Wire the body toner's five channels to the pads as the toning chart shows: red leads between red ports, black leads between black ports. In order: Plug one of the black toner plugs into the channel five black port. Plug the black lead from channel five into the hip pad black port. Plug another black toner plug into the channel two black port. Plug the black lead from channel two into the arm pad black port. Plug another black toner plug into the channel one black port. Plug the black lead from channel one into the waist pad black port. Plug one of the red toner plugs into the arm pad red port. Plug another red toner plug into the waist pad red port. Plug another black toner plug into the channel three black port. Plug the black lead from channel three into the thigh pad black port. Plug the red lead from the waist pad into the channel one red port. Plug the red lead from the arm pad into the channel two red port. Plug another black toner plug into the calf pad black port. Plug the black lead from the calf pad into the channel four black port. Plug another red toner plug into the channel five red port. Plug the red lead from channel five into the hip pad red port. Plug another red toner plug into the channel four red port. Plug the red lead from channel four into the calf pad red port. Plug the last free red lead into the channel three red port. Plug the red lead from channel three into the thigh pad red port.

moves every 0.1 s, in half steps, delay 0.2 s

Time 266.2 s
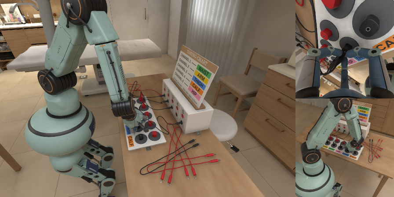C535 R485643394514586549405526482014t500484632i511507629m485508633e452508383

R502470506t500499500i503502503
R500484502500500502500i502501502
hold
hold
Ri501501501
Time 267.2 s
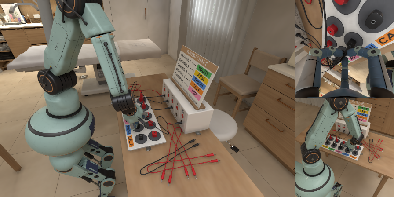C535 R485637395514586549405525482010t500488632i511506633m488507633e448504386

Rt500504500i500500499m501500500
Rt500504497i493496495m507497495
Rt500505496i492496494m508496494
Ri491495495m509495494
R500508500i492496495m508495495
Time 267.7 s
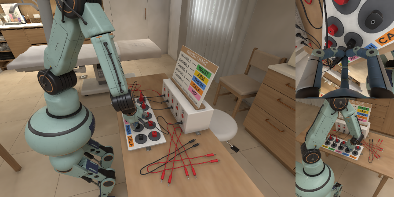C535 R485637395514586549405525482005t500491632i510505633m490506633e448504386

R500512500t500503498i494497497m506496496
R500518500
R500522502
R500524502
R500520502
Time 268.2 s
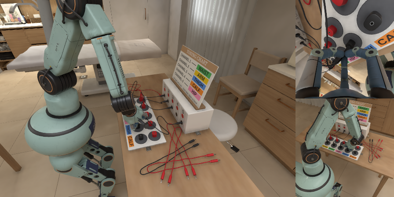C535 R485639394514586549405526482005t500490631i508505631m488505633e449505385

hold
R502518506
hold
R500510506
R500498506
R500494506t500503500i497498499m507497496
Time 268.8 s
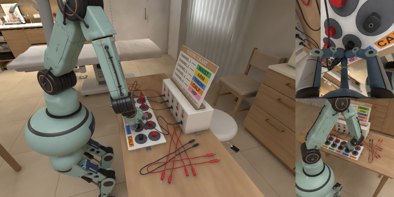C535 R485639394514586549405526482005t500490631i507505631m488506634e450505385

R500498504t500498500i502500499m502499497
R500504504t500493501i506503500m497502499
R502504502t500491501i507504500m495503499
R500496496i507504501m494503500
R496488488i504502501m497502500
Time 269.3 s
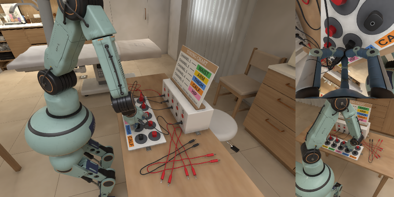C535 R485639395514586549405525482014t500484632i513507632m487507632e449505385

R495486484
R497488486
R498492492
hold
R500500498
